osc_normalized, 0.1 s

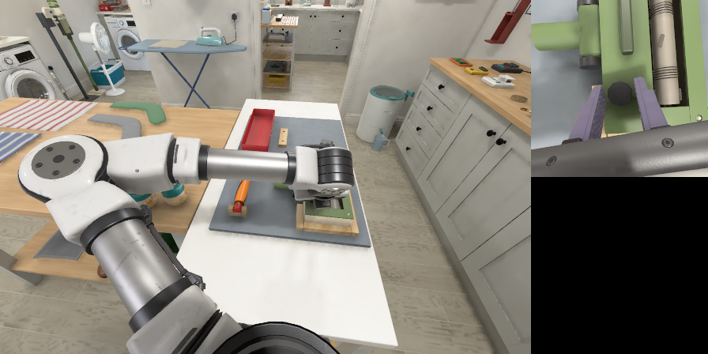R 654 -70 83, 52 -2 -85, 14 -99 11, 33. Base. Camera 253 10 514, 73 9 -68, 12 -99 0

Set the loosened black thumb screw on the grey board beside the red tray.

[-0.001, 0.000, -0.008, 0.046, -0.016, -0.077, 0.40, 0.000, 0.000, 0.000]
